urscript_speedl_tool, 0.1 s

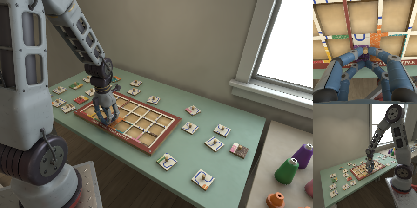R -207 568 660, -1 100 0, 82 1 -57, 8, tips 18 -10 147, 18 14 146, -18 6 146, -18 -6 146. Base. Camera 604, 1 59 81, 100 -1 0

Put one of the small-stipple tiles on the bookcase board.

speedl(in_tool([0.000, 0.000, 0.000, 0.00, 0.00, 0.00]), a=5)
rq_move(232)
set_thumb([0.000, -0.024, 0.004])
set_index([0.000, 0.029, 0.003])
set_middle([0.000, 0.019, 0.005])
set_ring([0.000, -0.019, 0.005])
set_base([0.000, 0.000, 0.00])
